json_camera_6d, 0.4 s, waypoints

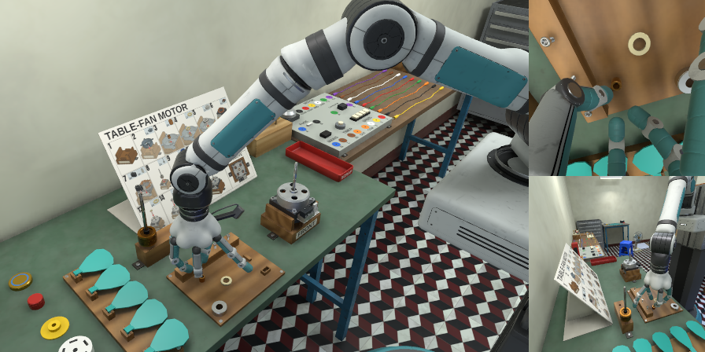R -148 198 925, -4 82 57, -45 49 -74, 24, tips 0 -20 147, 109 -35 133, 12 16 147, -12 16 146, -90 -29 144. Base. Camera 761, 4 -82 -57
{"arm": {"position": [-0.148, 0.198, 0.925], "rotation": [0.892, 0.285, -0.351, -0.451, 0.493, -0.744], "gripper": 0.024, "thumb": [0.000, -0.020, 0.147], "index": [0.109, -0.035, 0.133], "middle": [0.012, 0.016, 0.147], "ring": [-0.012, 0.016, 0.146], "little": [-0.090, -0.029, 0.144]}, "base": [0.000, 0.000, 0.000]}

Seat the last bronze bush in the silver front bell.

{"arm": {"position": [-0.145, 0.230, 0.953], "rotation": [0.892, 0.285, -0.352, -0.451, 0.494, -0.743], "gripper": 0.024, "thumb": [0.000, -0.020, 0.147], "index": [0.113, -0.037, 0.129], "middle": [0.011, 0.016, 0.147], "ring": [-0.012, 0.016, 0.146], "little": [-0.090, -0.029, 0.144]}, "base": [0.000, 0.000, 0.000]}
